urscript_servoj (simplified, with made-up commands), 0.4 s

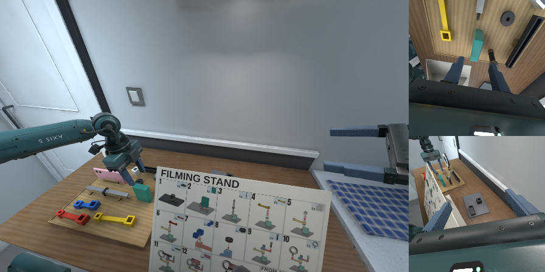R joints 29 45 11 126 -83 82 -26, 417 -207 351, 47 80 -37, 88 -42 21, 110. L joints 102 77 -104 112 -80 81 123, 396 334 150, 1 -18 -98, 100 -1 1, 51. Torso joints 491. Base. Camera 117 20 531, 83 19 -53, 22 -97 0
right: servoj([0.5138, 0.7859, 0.1924, 2.1962, -1.4533, 1.4387, -0.4542])
right: rq_move(0)
left: servoj([1.7801, 1.3436, -1.8134, 1.9632, -1.4008, 1.4103, 2.1547])
left: rq_move(137)
set_torso([0.491])
set_base([0.000, 0.000, 0.0000])

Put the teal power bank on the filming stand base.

left: servoj([1.7435, 1.3393, -1.8274, 1.9656, -1.4272, 1.3717, 2.1613])
left: rq_move(158)
